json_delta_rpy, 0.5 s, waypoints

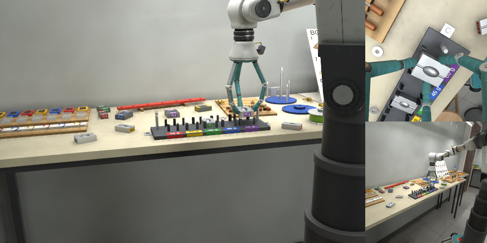R 401 -314 55, 0 0 -100, -76 65 0, 41, tips 0 -23 198, 25 15 199, -24 15 199. Base. Camera -184 696 342, 61 -75 -27, -78 -63 -3

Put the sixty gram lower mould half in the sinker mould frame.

{"arm": {"position": {"x": 1.2, "y": -0.1, "z": -0.3}, "grip": 0.14, "thumb": {"thumb_x": 0.0, "thumb_y": 3.0, "thumb_z": 0.0}, "index": {"index_x": -22.0, "index_y": -5.0, "index_z": -6.0}, "middle": {"middle_x": 21.0, "middle_y": -4.0, "middle_z": -6.0}}, "base": {"forward": 0.0, "left": -0.1, "turn_left": 0.0}}
